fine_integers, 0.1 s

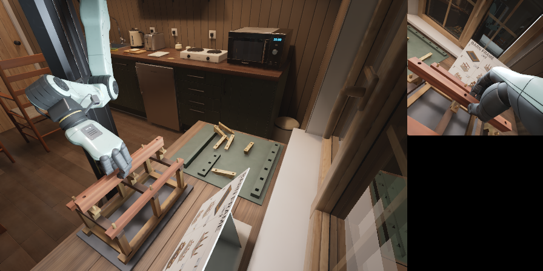R 273 -555 190, 5 0 -100, 88 -48 4, 12, tips 20 40 148, 31 71 150, 9 71 150, -14 45 71. Base. Camera 533 -960 594, -1 82 -57, 100 1 -2
27326,-55533,18986,26747,15953,590,1164,2001,4042,14822,3111,7120,14975,936,7113,14963,-1355,4547,7112,0,0,0

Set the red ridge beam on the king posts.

27279,-55512,18460,26743,15953,597,0,2370,7206,13491,2822,5541,14378,725,5421,14162,-1358,4544,7122,-5,1,2
